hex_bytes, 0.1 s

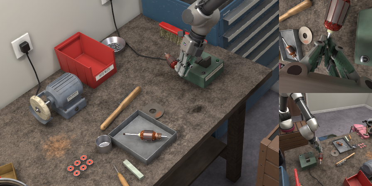R 43 1208 1422, -42 89 -17, 81 45 37, 7. Camera 2127, -7 68 73, 99 11 0

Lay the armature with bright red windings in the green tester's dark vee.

81680F7D97DF85B8BFFFC
